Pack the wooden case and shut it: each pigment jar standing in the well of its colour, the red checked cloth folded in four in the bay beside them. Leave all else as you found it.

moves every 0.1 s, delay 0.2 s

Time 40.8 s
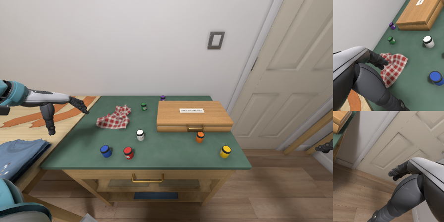C539 R628581291500600500542500591096t515488623i521606624m504606625e631553200 L416567326500600500459500409096t515512623i521394624m504394625e378570263 E524538

hold
E490502
E464507
E432514
E407519
E400520
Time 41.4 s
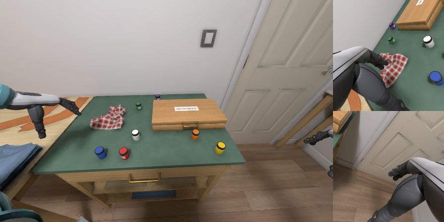C539 R622581302500600500534500594096t515488623i521606624m504606625e633552211 L408567318500600500466500406096t515512623i521394624m504394625e375570252 E519539

E414517
E445511
hold
hold
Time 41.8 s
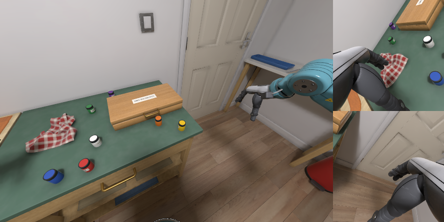C544 R584579344500600500494500600096t515488623i521606624m504606625e630551265 L381565275500600500506500400096t515512623i521394624m504394625e377569202 E496544

hold
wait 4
R498500500500500501500
R493500500500501504500
R486500499499501508500
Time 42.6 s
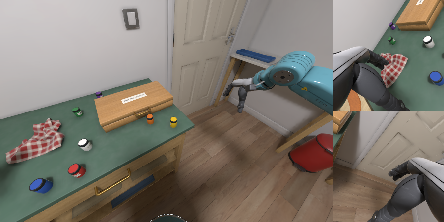C545 R578579349500600500488500599096t515488623i521606624m504606625e628551272 L379565268500600500512500401096t515512623i521394624m504394625e379568194 E493545

R480499499498502513500e499500502
R473497499497503517500e498500503
R467495497495505521500e498499504
R460493495493506525500e497500505
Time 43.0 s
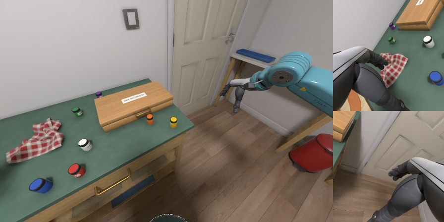C545 R572579349488599499490500599096t515488623i521606624m504606625e627551273 L379565268500600500512500401096t515512623i521394624m504394625e379568194 E493545

R456489494491506530500e497503504
R452484493488507533500e496502506
R451479492484509536500e495501507
R451473492479511539500e495501507
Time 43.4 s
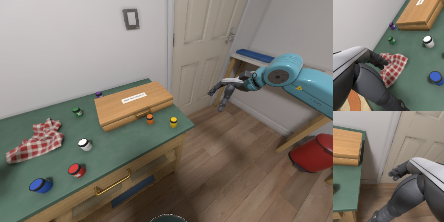C545 R554575347454588492497508600096t515488623i521606624m504606625e626551275 L379565268500600500512500401096t515512623i521394624m504394625e379568194 E493545

R453467492475511542500e495501507
R456462494470512543500e494501508
R461458496465512544500e493501509
R468455500460512545500e493501509
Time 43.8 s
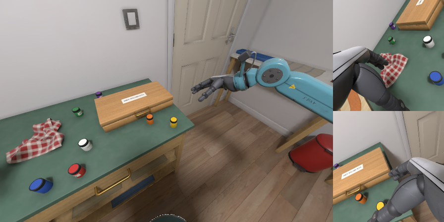C545 R531563343412545482499536593096t515488623i521606624m504606625e624552278 L379565268500600500512500401096t515512623i521394624m504394625e379568195 E493545

R476456506455511545500e493501509
R483459512451510544500e492500510
R489464517448509544500e492500510
R494472522445508544500e491500510
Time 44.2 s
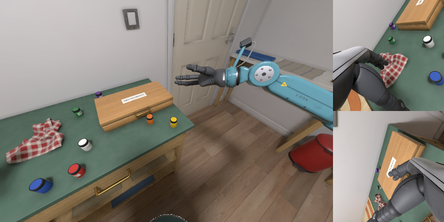C545 R517541343404473494475575561096t515488623i521606624m504606625e621552282 L379565268500600500512500401096t515512623i521394624m504394625e379568194 E493545

R499480527443507543500
R504486530442507544500
R510490530442508546500
R515494529443509546500
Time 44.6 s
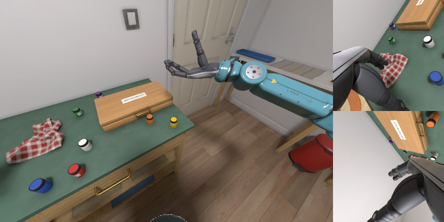C545 R515527355439435546428570503096t515488623i521606624m504606625e617552287 L379565268500600500512500401096t515512623i521394624m504394625e379568195 E493545

R518501525445510545500e497487506
R518510520447512543500e498485505
R517519515449513541500e498487504
R514528508451514538500e497488504
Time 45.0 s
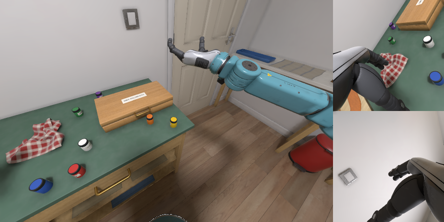C545 R522526369484472595401499483096t515488623i521606624m504606625e614549290 L379565268500600500512500401096t515512623i521394624m504394625e379568194 E493545

R512532500454516534500e497489504
R511534493457517530500e496489504
R510534488460518527500e498489503
R510533484464519523500e497489503
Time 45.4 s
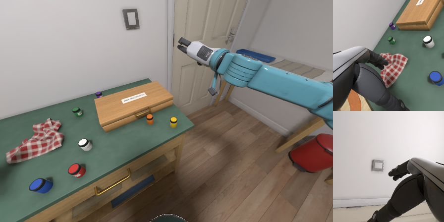C545 R529539373502540592419446525096t515488623i521606624m504606625e613544292 L379565268500600500512500401096t515512623i521394624m504394625e379568194 E493545

R509531480467519518500e497490503
R509527478471519514500e497491503
R509523478475518511500e498492502
R508519479479516508500e499492501
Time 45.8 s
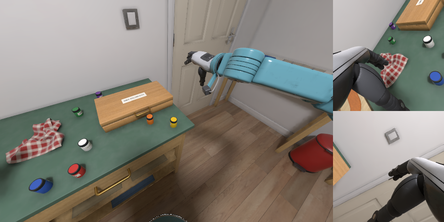C545 R534555365501582557453450573096t515488623i521606624m504606625e612539293 L379565268500600500512500401096t515512623i521394624m504394625e379568194 E493545

R507515481483513506500e498494501
R506511484487511504500e498496501
R505509487490509503500e498497501
R503505491493506501500
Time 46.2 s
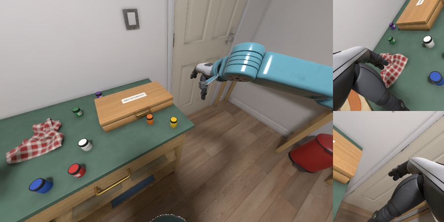C545 R537564354498596528478472594096t515488623i521606624m504606625e612537293 L379565268500600500512500401096t515512623i521394624m504394625e379568195 E493545

R502503496496503500500
hold
R500500500
R500499500500500500500
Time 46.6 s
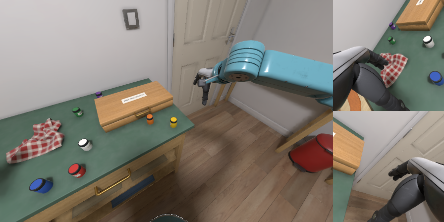C545 R539567350498598518488482598096t515488623i521606624m504606625e611536294 L379565268500600500512500401096t515512623i521394624m504394625e379568194 E493545

hold
R500500500 B500500501
B501500506
B502500516
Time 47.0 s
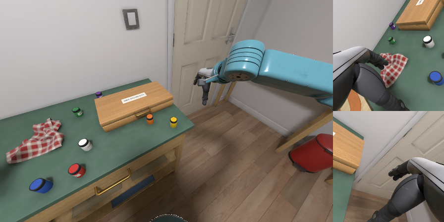C545 R539567350498598517488483598096t515488623i521606624m504606625e611536294 L379565268500600500512500401096t515512623i521394624m504394625e379568194 E493545

B504500526
B506500535
B507500544
B508500552
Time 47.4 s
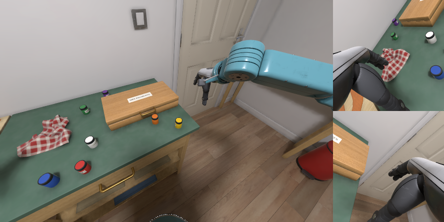C545 R539567350498598517488482598096t515488623i521606624m504606625e613536292 L379565268500600500512500401096t515512623i521394624m504394625e379568196 E493545

B509500559
B509500564
B510500569
B511500574
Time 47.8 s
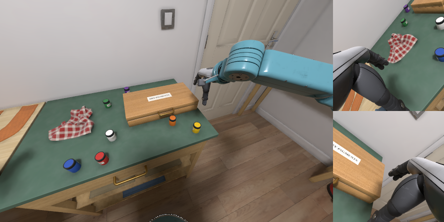C545 R539567350498598517488483598096t515488623i521606624m504606625e614536290 L379565268500600500512500401096t515512623i521394624m504394625e379568197 E493545

B512500577
B512500578
B512500578
B511500577
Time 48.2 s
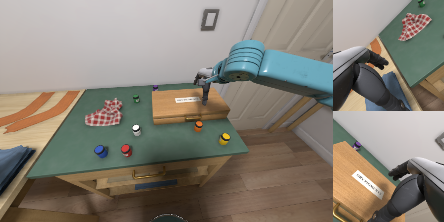C545 R539567350498598517488483598096t515488623i521606624m504606625e614536290 L379565268500600500512500401096t515512623i521394624m504394625e379569198 E493545

B511500574
B511500571
B510500567
B509500561
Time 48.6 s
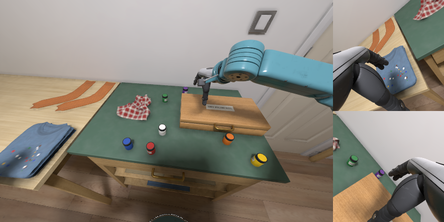C545 R539567350498598517488483598096t515488623i521606624m504606625e614536290 L379565268500600500512500401096t515512623i521394624m504394625e379569197 E493545

B508500554
B507500546
B506500537
B504500529
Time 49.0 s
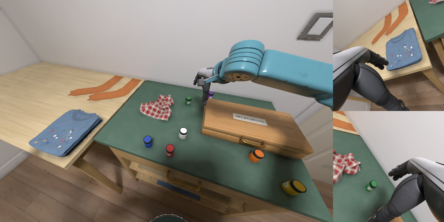C545 R539567350498598517488483598096t515488623i521606624m504606625e613536291 L379565268500600500512500401096t515512623i521394624m504394625e379569196 E493545

B503500520
B501500510
hold
hold
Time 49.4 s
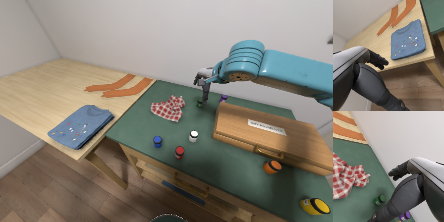C545 R539567350498598517488483598096t515488623i521606624m504606625e612536293 L379565268500600500512500401096t515512623i521394624m504394625e379569195 E493545

hold
hold
R509503507499502500500t500503501i500497501m500497500
R520506515498504500500t500508501i500492501m500491500
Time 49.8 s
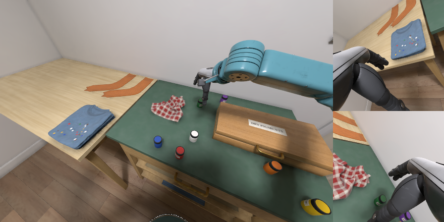C545 R539567350498598517488482598096t515488623i521606624m504606625e611536294 L379565268500600500512500401096t515512623i521394624m504394625e379568194 E493545

R530510522497505500500t500512501i500489501m500488500
R536512526497506500500t500512500i500488500m500488500
R539513529497507501500t500511500i500489500m500488500
R540513530497508501500t500512500i500489500m500488500
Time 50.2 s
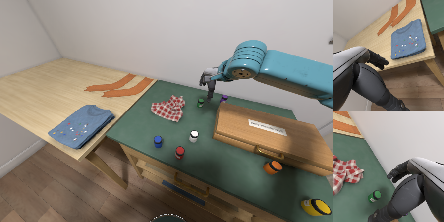C545 R548570357499599514494486599083t515498625i521595626m504596625e614537292 L379565268500600500512500401096t515512623i521394624m504394625e379568194 E493545

R540513530497508500500t500506500i500498500m500499500e503501497
R540513530497508500500t500516499i500492499m500496499
R541513530497508500500t500503500i500497500m500496500
R541513530497508500500t500508500i500494500m500495500
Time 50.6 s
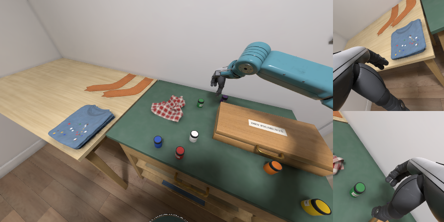C545 R565576369500600509506491599062t515510624i521586626m504587625e616539289 L379565268500600500512500401096t515512623i521394624m504394625e379569194 E493545

R540513530497508500500t500496500i500500501
R539514530497507500500
R534517527497506500500i500501500
R528521522498505499500
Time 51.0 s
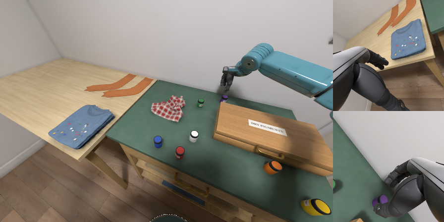C545 R583582382500600503517497598051t515515624i521581626m504582625e614541291 L379565268500600500512500401096t515512623i521394624m504394625e379568194 E493545

R519523514499504499500
R510521508
R504513503500501500500
hold
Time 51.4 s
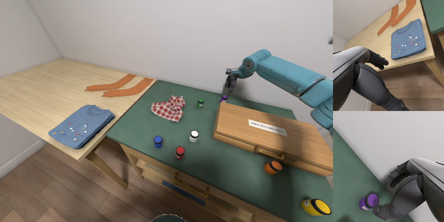C545 R594590390500600500524500597054t515512624i521581626m504582625e608543296 L379565268500600500512500401096t515512623i521394624m504394625e379568194 E493545

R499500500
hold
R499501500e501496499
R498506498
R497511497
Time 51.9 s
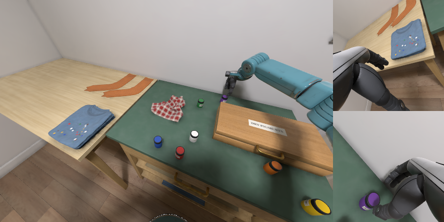C545 R594592390500600500524500597054t515512624i521581626m504582625e608545296 L379565268500600500512500401096t515512623i521394624m504394625e379568194 E493545

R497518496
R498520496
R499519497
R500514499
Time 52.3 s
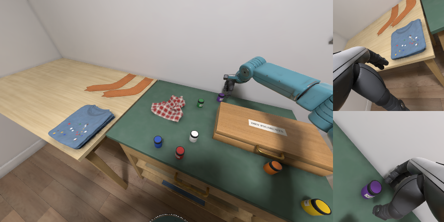C545 R593597389500600500524500597054t515512624i521581626m504582625e608546296 L379565268500600500512500401096t515512623i521394624m504394625e379568194 E493545

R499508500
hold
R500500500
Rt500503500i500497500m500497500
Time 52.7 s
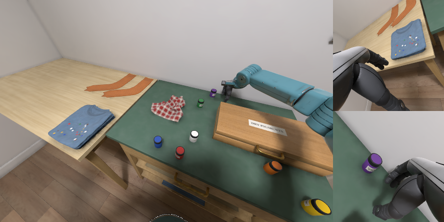C545 R593603389500600500524500597054t515512624i521581626m504582625e608548295 L379565268500600500512500401096t515512623i521394624m504394625e379568194 E493545

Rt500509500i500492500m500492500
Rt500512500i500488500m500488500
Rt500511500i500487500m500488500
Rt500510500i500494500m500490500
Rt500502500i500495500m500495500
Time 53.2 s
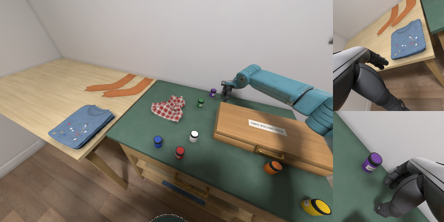C545 R593603389500600500524500597039t515520624i521574626m504574625e608548295 L379565268500600500512500401096t515512623i521394624m504394625e379568194 E493545

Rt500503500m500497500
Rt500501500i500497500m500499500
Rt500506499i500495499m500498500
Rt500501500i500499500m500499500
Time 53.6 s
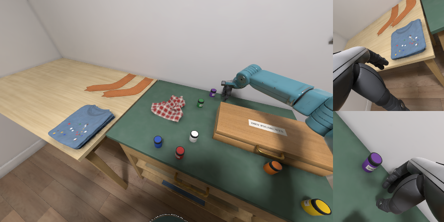C545 R593603389500600500524500597024t515527624i521565626m504565625e608548295 L379565268500600500512500401096t515512623i521394624m504394625e379568194 E493545

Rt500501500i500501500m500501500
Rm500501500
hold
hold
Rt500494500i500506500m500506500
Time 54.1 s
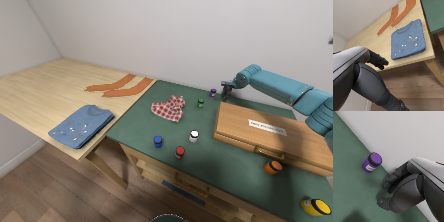C545 R593603389500600500524500597020t515529624i521564626m504565625e608548295 L379565268500600500512500401096t515512623i521394624m504394625e379568194 E493545

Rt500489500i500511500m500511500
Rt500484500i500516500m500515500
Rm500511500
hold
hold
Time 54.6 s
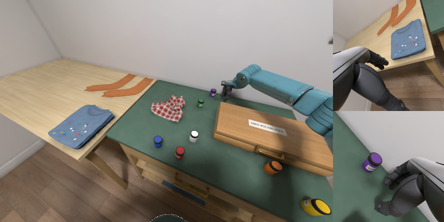C545 R593603389500600500524500597045t515517624i521577626m504577625e608548295 L379565268500600500512500401096t515512623i521394624m504394625e379568194 E493545

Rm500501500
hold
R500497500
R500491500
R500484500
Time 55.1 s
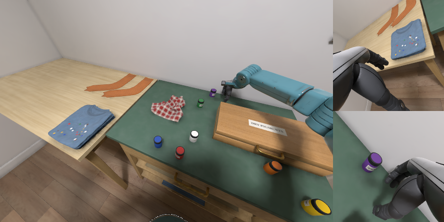C545 R593603389500600500524500597054t515512624i521581626m504581625e608548295 L379565268500600500512500401096t515512623i521394624m504394625e379568194 E493545

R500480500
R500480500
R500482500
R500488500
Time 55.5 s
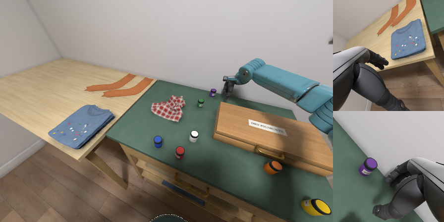C545 R593596389500600500524500597054t515512624i521581626m504581625e609546295 L379565268500600500512500401096t515512623i521394624m504394625e379568194 E493545

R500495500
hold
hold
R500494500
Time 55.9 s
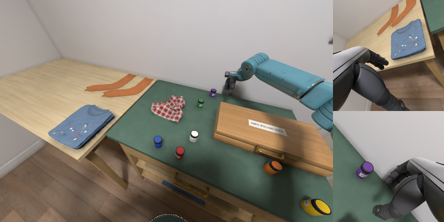C545 R593592389500600500524500597054t515512624i521581626m504581625e609544295 L379565268500600500512500401096t515512623i521394624m504394625e379568194 E493545

R500491500
R500498500
R500508500
R500508500
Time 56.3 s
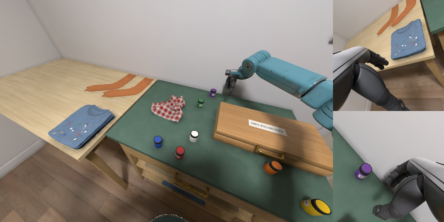C545 R593590389500600500524500597054t515512624i521581626m504581625e609543295 L379565268500600500512500401096t515512623i521394624m504394625e379568194 E493545

R500503500
hold
hold
R494500509
R486500520
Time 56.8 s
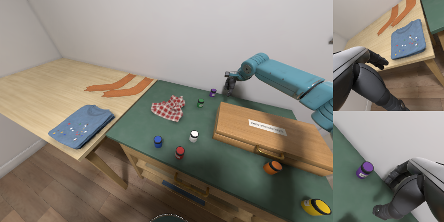C545 R593592389500600500524500597054t515512624i521581626m504581625e609544295 L379565268500600500512500401096t515512623i521394624m504394625e379568194 E493545

R479500529
R476500533
R478500531
R482500524
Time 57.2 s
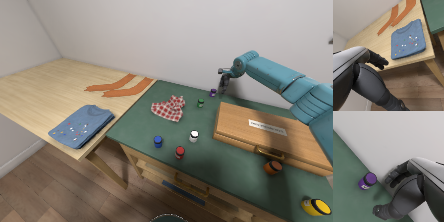C545 R586592398500600499524501597054t515512624i521581626m504581625e600544301 L379565268500600500512500401096t515512623i521394624m504394625e379568194 E493545

R490500513
hold
hold
hold
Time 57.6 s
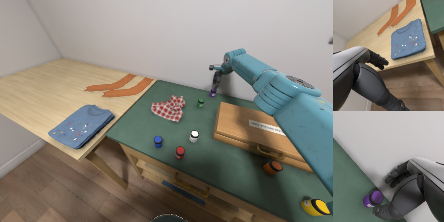C545 R580592406500600499524501597054t515512624i521581626m504581625e578543310 L379565268500600500512500401096t515512623i521394624m504394625e379568194 E493545

R501506501
R501512501
R502519501m500503500
R502523501
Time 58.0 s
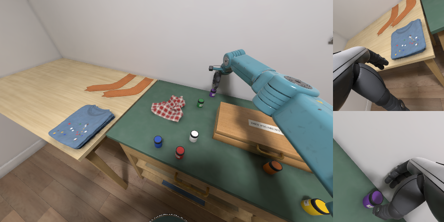C545 R580593406500600500524500597053t515512624i521581626m504579625e577543310 L379565268500600500512500401096t515512623i521394624m504394625e379568195 E493545

R503522499m499505500
R503519498t500503500i500497500m499498500
R503511498t500509500i500492500m499492500
Rt500512500i500488500m500488500
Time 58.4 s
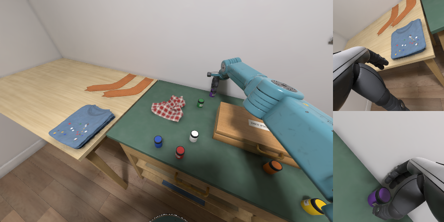C545 R580601407501600501524499597052t515512624i521581626m505578625e572546311 L379566268500600500512500401096t515512623i521394624m504394625e379569195 E493545

Rt500512500i500487500m500490500
Rt500510500i500494500m500501500
R500500500t500499500i500497500m500500499
Rt500503499i500496499m500496499
